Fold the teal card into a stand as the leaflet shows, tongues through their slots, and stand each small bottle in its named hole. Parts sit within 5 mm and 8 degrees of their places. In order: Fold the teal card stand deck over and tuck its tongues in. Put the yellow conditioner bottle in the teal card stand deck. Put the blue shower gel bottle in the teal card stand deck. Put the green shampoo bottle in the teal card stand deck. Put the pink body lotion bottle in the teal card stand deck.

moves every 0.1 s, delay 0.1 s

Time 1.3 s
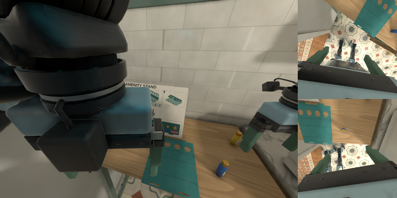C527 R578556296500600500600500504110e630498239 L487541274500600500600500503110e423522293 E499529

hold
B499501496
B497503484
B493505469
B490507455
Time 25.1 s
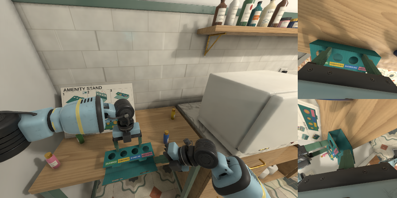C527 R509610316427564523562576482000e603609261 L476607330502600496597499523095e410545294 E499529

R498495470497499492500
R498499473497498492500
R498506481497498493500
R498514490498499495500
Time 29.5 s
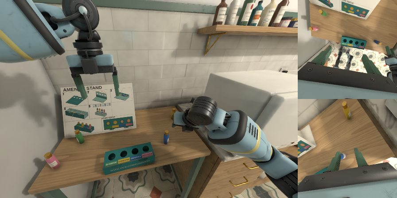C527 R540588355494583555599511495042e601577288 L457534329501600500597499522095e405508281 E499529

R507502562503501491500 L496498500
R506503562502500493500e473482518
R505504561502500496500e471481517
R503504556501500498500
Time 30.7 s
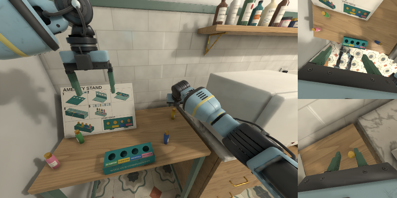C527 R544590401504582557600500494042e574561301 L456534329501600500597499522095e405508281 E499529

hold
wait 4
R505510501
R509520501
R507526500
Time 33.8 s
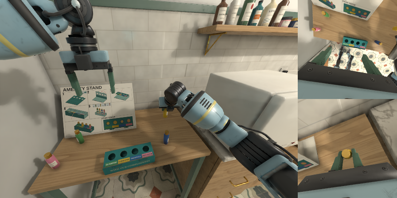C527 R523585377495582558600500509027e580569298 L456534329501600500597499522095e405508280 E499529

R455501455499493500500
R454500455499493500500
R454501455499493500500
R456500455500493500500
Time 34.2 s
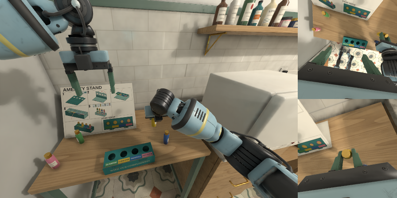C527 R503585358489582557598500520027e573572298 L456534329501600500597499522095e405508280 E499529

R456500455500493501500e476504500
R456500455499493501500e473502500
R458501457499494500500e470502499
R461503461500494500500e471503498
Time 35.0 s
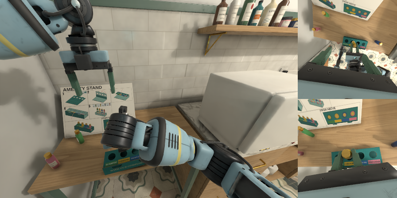C527 R472588325479582554593500536027e552575297 L456533329501600500597499522095e405508280 E499529

hold
hold
hold
R505503502500500501500
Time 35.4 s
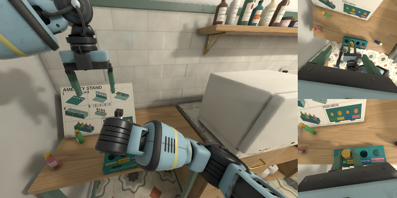C527 R470588324479582553593500537027e552576296 L456533329501600500597499522095e405508280 E499529

R509506503
R507511502
R502515501
R500518500
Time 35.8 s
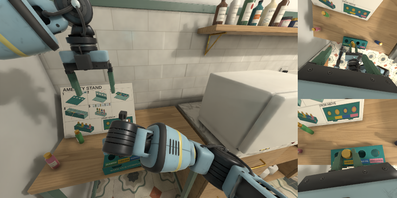C527 R473593325478582554593501537027e555579296 L456533329501600500597499522095e405508280 E499529

R500519499
R500519500
R500518500
R500515500
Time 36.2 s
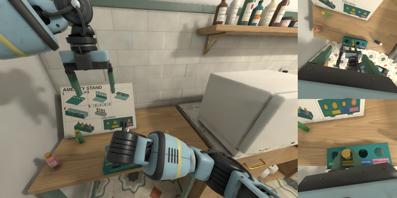C527 R473601325478582554593500537027e557583294 L456534329501600500597499522095e405508280 E499529

R500511500
R500506500
hold
hold
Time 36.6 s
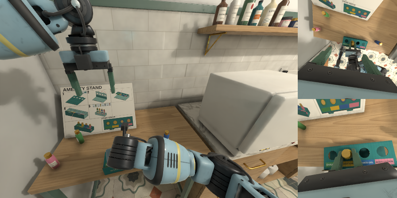C527 R473604325478582554593500537027e557585293 L456534329501600500597499522095e405508280 E499529

hold
R500499500500500500515
hold
hold
hold
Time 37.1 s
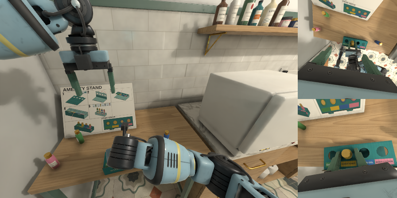C527 R473604325479582554593500537042e557585293 L456534329501600500597499522095e405508280 E499529

R500493500e500493503
R500479500
R501469499500499500500
R503467497500498500500
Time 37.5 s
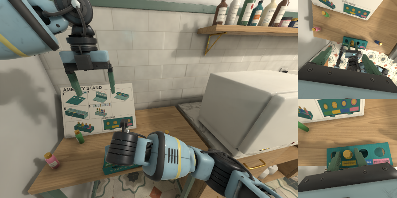C527 R473596325478582553593501537042e556581295 L456534329501600500597499522095e405508280 E499529

R508473492500495499500
R516484483499489499500
R525493474499484500500
R533499466500482500500e542508497
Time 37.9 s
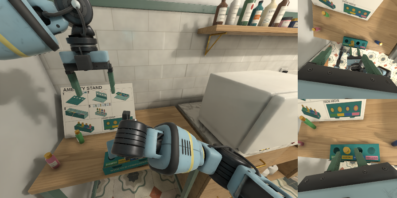C527 R480588317470582549586500551042e564579296 L456534329501600500597499522095e405508280 E499529

R535500464500483500500e544507494
R532501466500485500500
R527501472500488500500
R521502478500491500500
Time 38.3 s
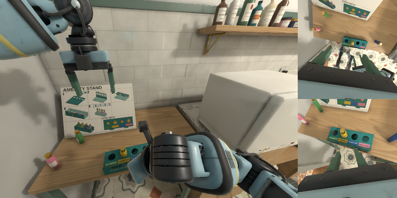C527 R494588303460581542572500569042e581582293 L456534329501600500597499522095e405508281 E499529

R513500486500495500500
R506500494499498500500
R501501499
hold
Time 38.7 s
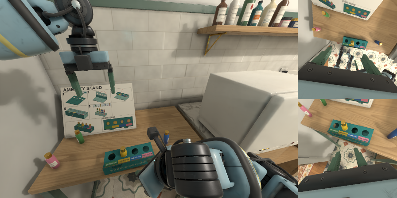C527 R497588300458581540569500573042e585583292 L456534329501600500597499522095e405508281 E499529

hold
L500500500 B500499500
B500496500
B500491500
B500487500
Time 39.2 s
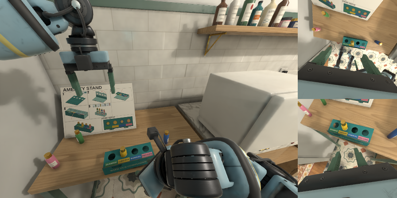C527 R497588300458582539569500573042e586583292 L456534329501600500597499522095e406508281 E499529

B500482500
B500478500
B499475501
B499472501
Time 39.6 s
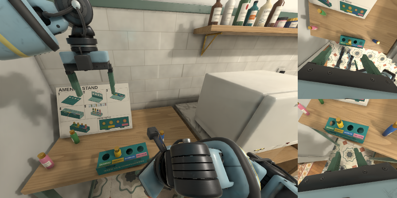C527 R497588300458582539569500573042e587583292 L456534329501600500597499522095e406508280 E499529

B500469500
B500467500
B500465500
B500464500
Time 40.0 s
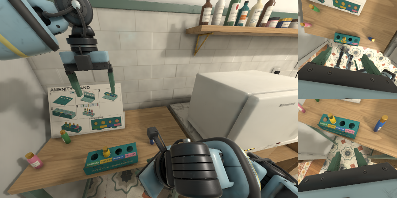C527 R497588300458582539569501573042e587583292 L456534329501600500597499522095e407508280 E499529

B499463500
B499463501
B500463501
B500464500
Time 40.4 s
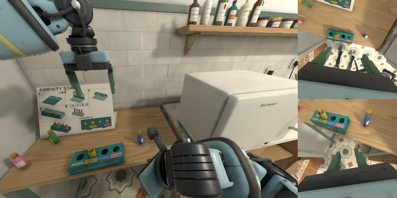C527 R497588300458582539569500573042e587583292 L456534329501600500597499522095e407508281 E499529

B499466500
B499468500
B500471501
B500474501
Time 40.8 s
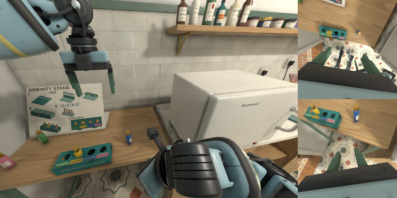C527 R497588300458582539569501573042e586583292 L456534329500600500597499522095e406508281 E499529

B500477500
B500481500
B500485500
B500489500
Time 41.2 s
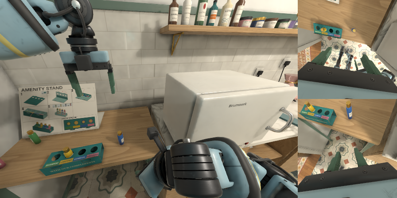C527 R497588300458582539569501573042e585583292 L456534329500600500597500522095e405508281 E499529

B500493500
hold
hold
hold
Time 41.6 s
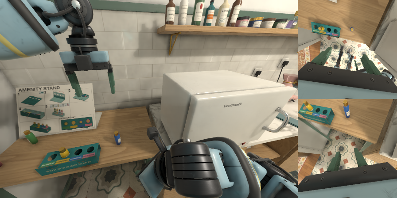C527 R497588300458582539569501573042e585583292 L456534329500600500597500522095e404508280 E499529

hold
hold
hold
hold
